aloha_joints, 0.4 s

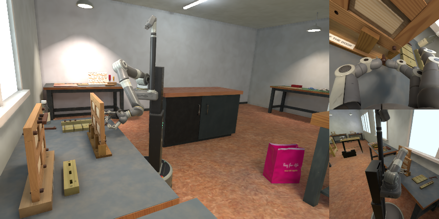R joints -67 68 32 114 96 -111 75, 235 536 92, 84 37 -40, 53 -68 51, 7, tips 0 -17 158, 30 95 176, 0 13 160, -30 95 176. Torso joints 870. Base. Camera -348 1955 567, 9 -97 -22, -99 -10 5
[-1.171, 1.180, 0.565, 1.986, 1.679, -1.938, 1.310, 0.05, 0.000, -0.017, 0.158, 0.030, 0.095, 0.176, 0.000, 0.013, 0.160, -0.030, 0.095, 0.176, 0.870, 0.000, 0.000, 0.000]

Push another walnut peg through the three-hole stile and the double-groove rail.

[-1.439, 1.350, 0.441, 1.664, 1.766, -2.161, 1.337, 0.00, 0.000, -0.011, 0.155, 0.030, 0.095, 0.176, 0.000, 0.004, 0.155, -0.030, 0.095, 0.176, 0.869, 0.000, 0.000, 0.001]
